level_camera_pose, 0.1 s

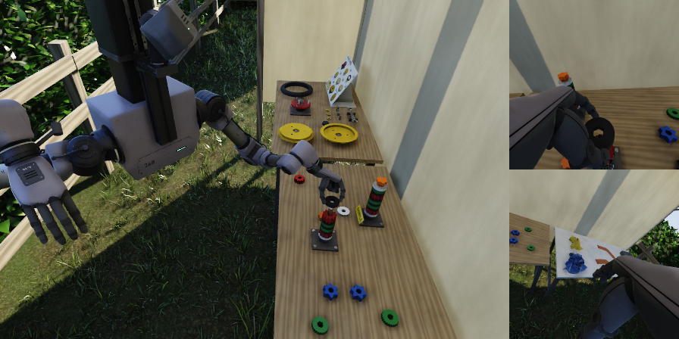R -398 474 443, 0 100 0, 70 0 -71, 96, tips 15 -12 123, 26 105 124, 5 106 125, -16 106 122, -40 102 103. L 298 809 840, 8 89 -45, -96 -5 -28, 33, tips 14 -13 124, 23 -77 126, 5 -45 63, -12 -43 56, -28 -40 51. Base. Camera 1867, 0 62 79, 100 0 0
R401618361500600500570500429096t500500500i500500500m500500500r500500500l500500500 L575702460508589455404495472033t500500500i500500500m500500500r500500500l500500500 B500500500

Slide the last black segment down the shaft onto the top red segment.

L575703460509589455404496472018t503481497i499518496l500501501
